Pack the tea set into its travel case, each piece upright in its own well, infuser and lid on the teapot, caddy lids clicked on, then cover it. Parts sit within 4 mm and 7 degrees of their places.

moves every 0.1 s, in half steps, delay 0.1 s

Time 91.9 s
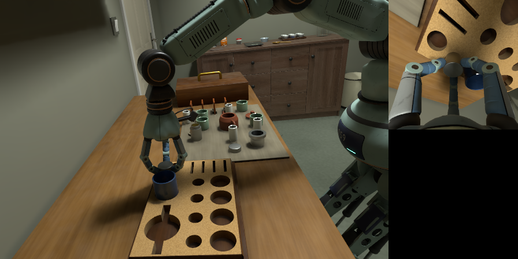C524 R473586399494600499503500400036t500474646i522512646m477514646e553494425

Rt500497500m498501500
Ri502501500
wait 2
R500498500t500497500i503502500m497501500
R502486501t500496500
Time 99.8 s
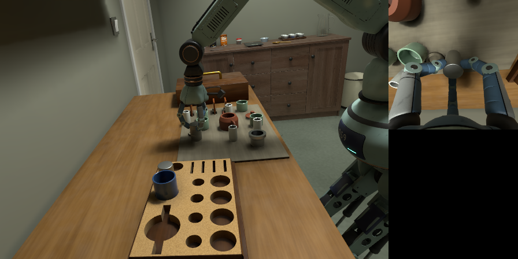C524 R492590466494600502440498420031t500477644i519512643m477511645e561474457

R498518499t500535477i459475463m545477461
R498502499t500531482i463477471m541479469
R498488499t500526487i468480479m536482477
R498474499t500521491i473484484m530486483
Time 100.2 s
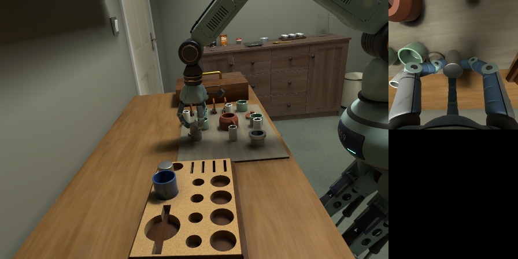C524 R492589466495600502440499420032t500477644i520512645m477511645e562474457

R500466500t500517493i477486487m525488487
R500468500t500514495i480489490m520490490
R500480500t500509497i486493494m513493495
R500492500t500510496i485492493m514493494
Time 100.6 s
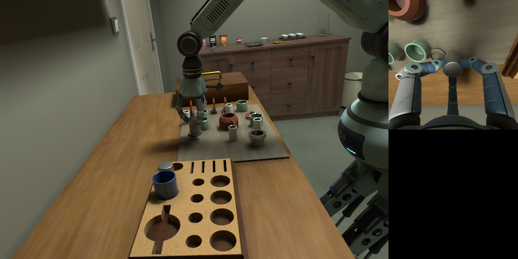C524 R492583466495600502440499420034t500475645i521512645m477511646e564471456

Rt500512495i484492492m515492493
Rt500513495i483491492m517491492
R500498500m516492493
R498488493t500512495i484491492
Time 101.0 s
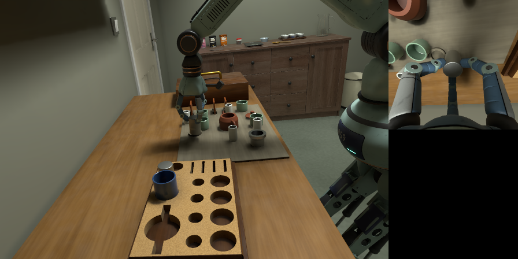C524 R492583466495600502440499420034t500475645i520512645m477511646e565471456

R497476482
R489472457500498500500
R482474431498496499500
R476482410498496499500i485492493m515492494
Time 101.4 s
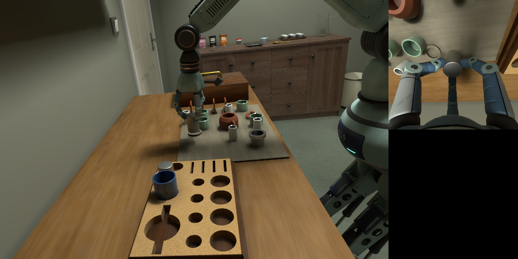C524 R489577457495600502441499419034t500475645i520512645m477511646e565469452

R474488400500494500500
R475492396500494500500
R475496396497496500500
R474500397497496500500
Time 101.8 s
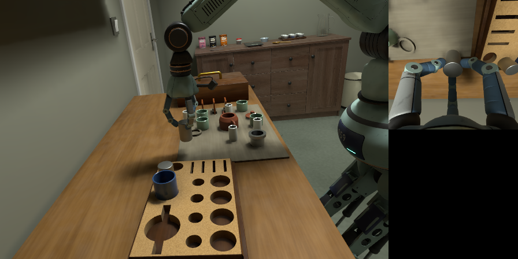C524 R484575435496600501444499417034t500475645i520513645m476511646e562473443

R474504400498494499500
R478508411
R484512429499496502500
R489516451
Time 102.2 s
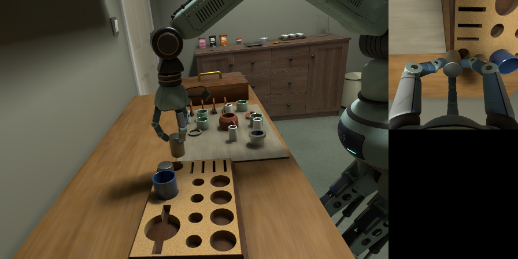C524 R479577415496600501447499415034t500475645i520513645m476511646e558481434

R492516472
R497510487
R500504497
hold
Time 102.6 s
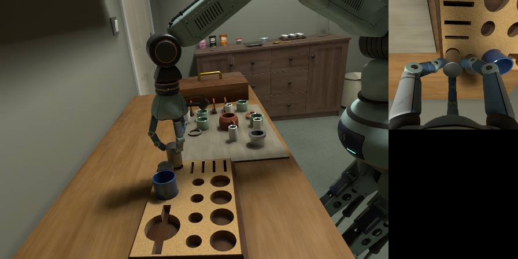C524 R478579412495600500448498415034t500475645i520513645m476511646e557483432

hold
R500502503
R500506503499500502500
R500512503t500511496i485491492
R502518501
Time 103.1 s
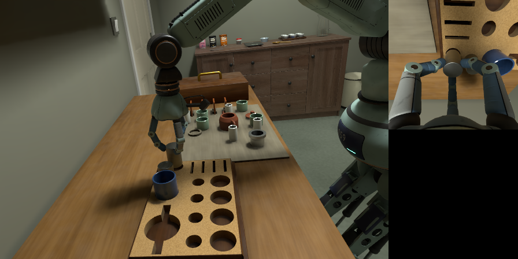C524 R478580412495600500448497415034t500475645i520513645m476511646e557483432

R500522500
R500520500
R500516500
R500514500
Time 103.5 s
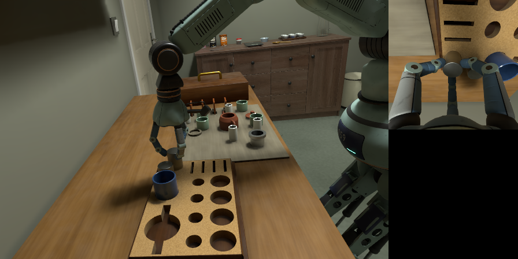C524 R478585412495600500448497415034t500475646i520512645m476511646e556485432

R500508500
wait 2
R500500500t500509497i489493495m511494495
Rt500503499i496498499m504498499
Rt500499500i501501500m499501500
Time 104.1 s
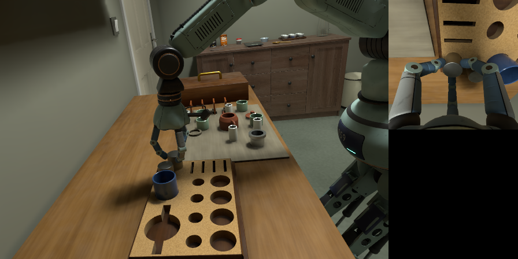C524 R478586412495600500448497415034t500474646i520512645m476511646e555486432

Rt500497500i503502500m498502500
Rm498501500
hold
R500498500t500498500i502501500m498501500
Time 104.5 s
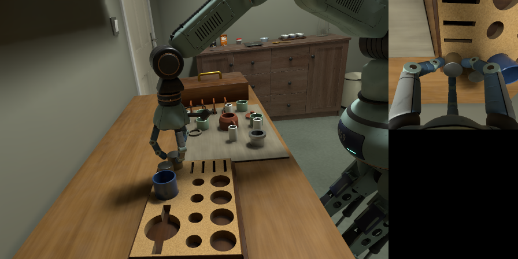C524 R478586412495600500448497415040t500472646i523514645m473512647e556486432

R502486501t500497500i504501500m498502500
R500470506i504502501m498503500
R502450520500502500500t500498501i504501501m499503500
R502438538500508500500t500498501
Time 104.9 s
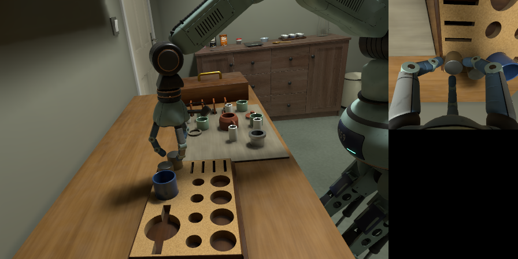C524 R478582413495600500447497415047t500469646i526516646m471514647e557482433

R504442564498516499500
R505454585497520497500t500501500i500500501m501500500
R506466596497524497500t500505499i495497499m506497499
R505478600497526500500t500504500i497498500m504498500
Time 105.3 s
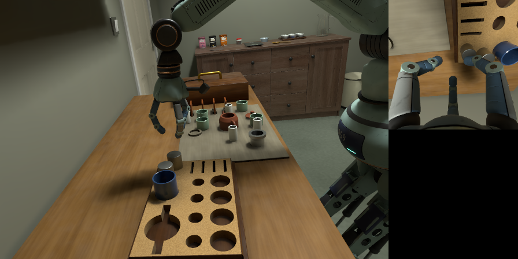C524 R479570428495600499437496422048t500468647i528516647m472516647e561475442

R506488604498528499500t500504499i495497499m505498499
R506494604498528499500t500503500i497499500m503499500
R506500604498528499500t500503499i496498499m504498499
R506502604497528497500t500503501i497499501m503498501
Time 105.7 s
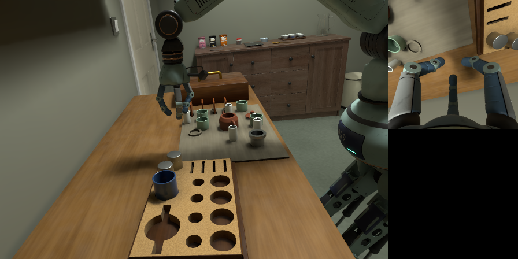C524 R480568451495600498422495437037t500473646i523513646m477513646e563472452

R508506603497526497500t500501500i498499500m502499500
R506510604498526499500t500505499i493496498m507496498
R506512604498526499500t500501500i499499500m501499500
R506514604498528499500t500504499i495497498m505497498
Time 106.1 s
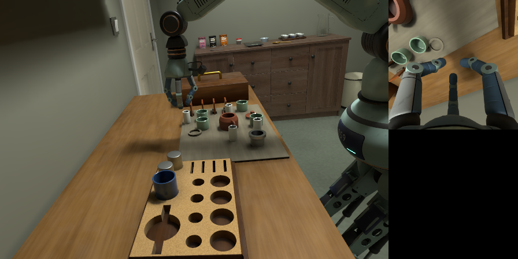C524 R482569473496600496411495454027t500477646i518511645m482510645e562474462

R506516604498528499500t500502501i499499501m501499501
R508518603498526496500t500503501m502499501
R506520602498526496500t500503501
R507522600498526499500t500504498i495497498m505497498
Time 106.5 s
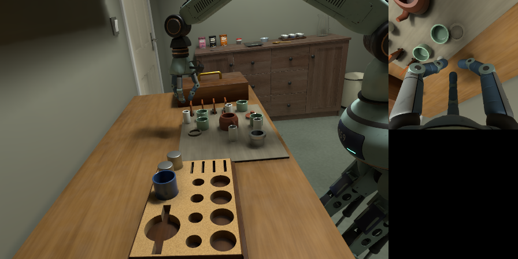C524 R484573496498600495404497474023t500480647i517510646m483509646e560481474

R507524600498526499500t500501500i501500500m501500500
R507526600498526499500i501500501m499501501
R506528589498524499500
R507528576500520497500
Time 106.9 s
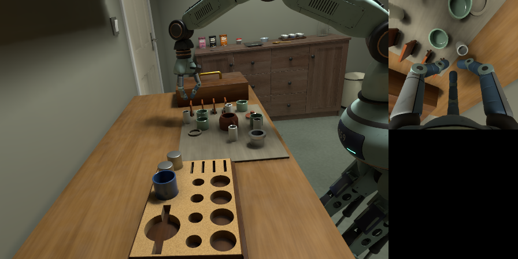C524 R485578518498600493400497493021t500481646i516509646m485509646e559490485

R503526555501512498500
R501520533502506501500
R501512514
R499502504500500500500
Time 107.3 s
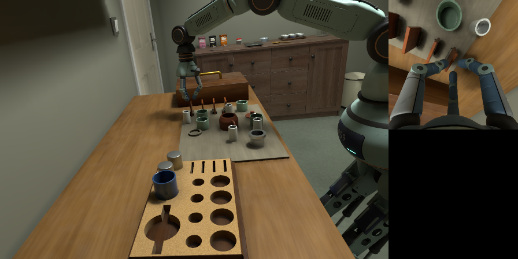C524 R486583528498600493400498502022t500481647i517509647m484509647e558496490

hold
hold
R498510499
R497520497
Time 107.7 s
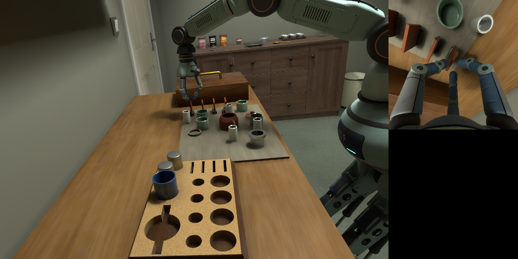C524 R486583529498600493400498502022t500481647i517509647m484509647e558497490

R497526497
R497524500t500505500i495498500m505497500
R500520500
R502516501t500505500i495498500m505497500
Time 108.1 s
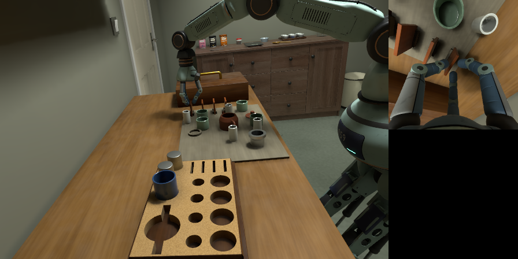C524 R485589528498600493400498501018t500484647i515508647m486508647e557500491

Rt500505500i495497500m505497500
R500502500t500505500i495497500m505497500
Rt500500499i495497500m501499500
Rt500499499i494496499m500499499
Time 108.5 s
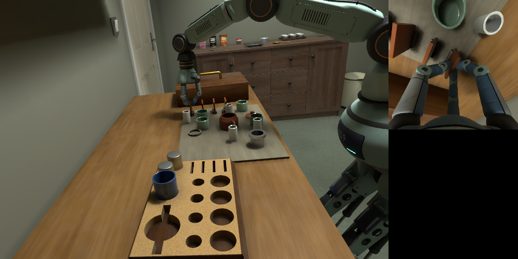C524 R485590528498600493400498501008t500487648i510507648m490507648e557500491

R500498500t500502499i496496499m502498499
R500484500t500509497i494495496m509494496
R500466497t500515494i489493492m515491491
R500442484t500518491i485490488m518489488
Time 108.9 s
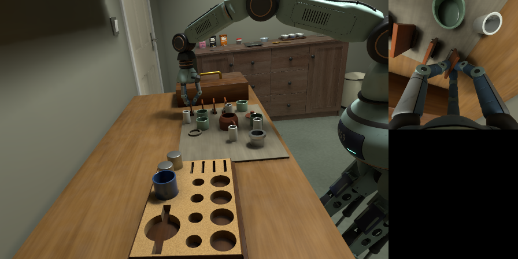C524 R485588528498600493400498501004t500487647i506505647m493505647e558499490

R500428466i485489488m515489489
R502430439500502500500m514488489
R504444414t500515492
R501458399i486488489
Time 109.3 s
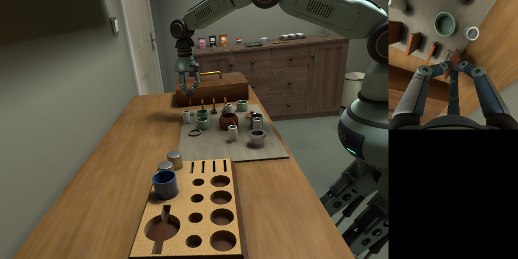C524 R486574518498600494400498502002t500489647i506505646m494505646e561485482

R501472393
R502484395
R503488393499502502500m513488490
R502494392
